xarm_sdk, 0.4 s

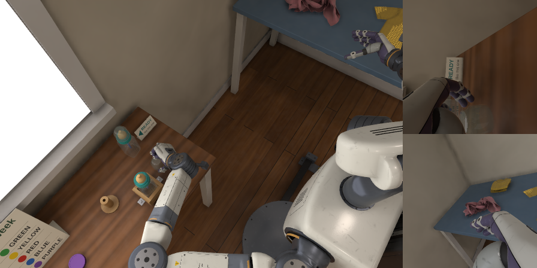R 250 -548 288, 86 17 -48, 19 -98 1, 96, tips 15 -12 123, 21 106 124, 4 106 125, -13 107 122, -28 104 102. L 621 139 34, 38 43 -82, -74 67 0, 58, tips 15 -11 125, 24 -84 126, 6 -84 125, -10 -40 66, -21 -39 59. Base. Camera 214 330 1083, 29 -33 -90, -80 -60 -5
right.set_servo_cartesian([249.7, -548.4, 288.4, 179.4, -61.2, 11.6])
right.set_gripper_position(850)
right.move_thumb(14.9, -12.0, 123.1)
right.move_index(21.1, 105.6, 124.2)
right.move_middle(3.9, 106.3, 125.3)
right.move_ring(-12.6, 106.7, 121.6)
right.move_little(-28.2, 104.3, 102.2)
left.set_servo_cartesian([620.5, 139.0, 33.9, 179.9, 35.2, -132.0])
left.set_gripper_position(510)
left.move_thumb(15.4, -11.3, 124.7)
left.move_index(23.6, -83.8, 125.6)
left.move_middle(6.0, -83.9, 125.4)
left.move_ring(-9.8, -40.3, 65.8)
left.move_little(-21.5, -38.8, 59.2)
base.move(0.0, 0.0, 0.0)

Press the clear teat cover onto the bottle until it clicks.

right.set_servo_cartesian([249.7, -548.6, 288.4, 179.4, -61.2, 11.6])
left.set_servo_cartesian([624.3, 144.1, 24.8, 179.9, 35.2, -132.1])
left.set_gripper_position(529)
left.move_thumb(15.4, -9.3, 124.7)
left.move_index(23.3, -83.9, 125.4)
left.move_middle(6.0, -83.7, 125.1)
left.move_ring(-9.8, -40.4, 66.5)
left.move_little(-21.4, -38.8, 59.9)
base.move(0.0, 0.1, 0.0)
